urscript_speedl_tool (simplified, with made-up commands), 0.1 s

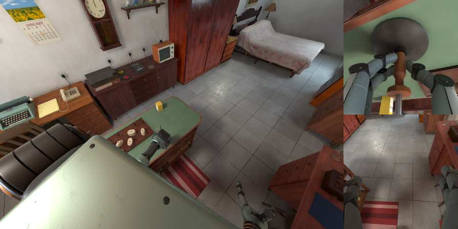R 375 663 29, 58 50 64, 73 3 -68, 126, tips 0 -75 146, 12 74 147, -12 74 147. L -87 847 415, -11 93 36, -96 0 -28, 10, tips 0 15 145, 12 -13 147, -12 -12 146. Base. Head 30 52. Camera 907, -1 78 62, 100 1 0

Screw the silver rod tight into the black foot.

right: speedl(in_tool([0.000, 0.000, 0.000, 0.00, 0.00, 0.00]), a=5)
right: rq_move(0)
right: set_thumb([0.000, 0.000, 0.000])
right: set_index([0.000, 0.000, 0.000])
right: set_middle([0.000, 0.000, 0.000])
left: speedl(in_tool([0.002, 0.004, -0.001, 0.63, -0.01, 1.58]), a=5)
left: rq_move(255)
left: set_thumb([0.000, 0.000, 0.000])
left: set_index([0.000, 0.000, 0.000])
left: set_middle([0.000, 0.000, 0.000])
set_base([0.000, 0.000, 0.00])
set_head([0.00, 0.00])
